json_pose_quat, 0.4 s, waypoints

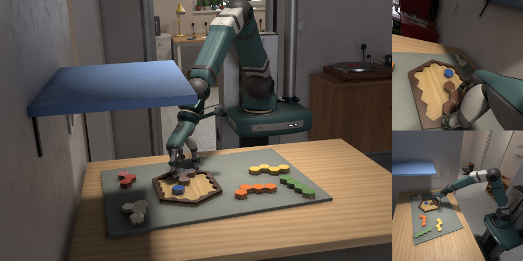R 542 -369 39, 17 12 -98, 57 -82 0, 44, tips 16 6 124, 14 86 125, 6 44 63. Base. Camera 1664 -515 531, -94 15 -31, 17 98 -4
{"arm": {"position": [0.542, -0.369, 0.039], "rotation": [0.033, -0.950, -0.295, -0.100], "gripper": 0.044, "thumb": [0.016, 0.006, 0.124], "index": [0.014, 0.086, 0.125], "middle": [0.006, 0.044, 0.063]}, "base": [0.000, 0.000, 0.000]}

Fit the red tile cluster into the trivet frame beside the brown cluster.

{"arm": {"position": [0.539, -0.405, 0.064], "rotation": [-0.001, -0.935, -0.352, -0.048], "gripper": 0.046, "thumb": [0.015, 0.005, 0.124], "index": [0.016, 0.089, 0.125], "middle": [0.006, 0.043, 0.073]}}
